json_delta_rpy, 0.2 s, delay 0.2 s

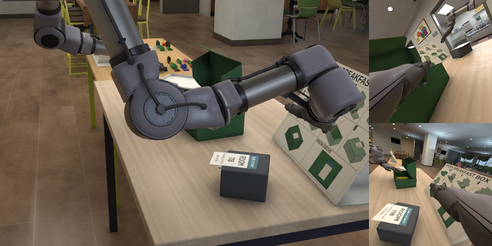R 476 -246 965, -22 38 -90, 71 70 13, 31, tips 55 104 74, 31 145 95, 5 154 102, -20 145 98, -44 120 88. L 395 317 852, 21 -43 -88, -62 63 -46, 29, tips 55 -104 74, 30 -143 97, 5 -153 102, -20 -143 100, -44 -119 89. Base. Camera -54 -1010 1345, 32 88 -35, 94 -34 1

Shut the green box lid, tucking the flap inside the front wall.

{"left": {"position": {"x": 4.7, "y": -15.8, "z": 0.2}, "rotation": {"roll": 0.0, "pitch": 0.0, "yaw": -1.3}}, "base": {"forward": 2.0, "left": 6.7, "turn_left": 1.2}}
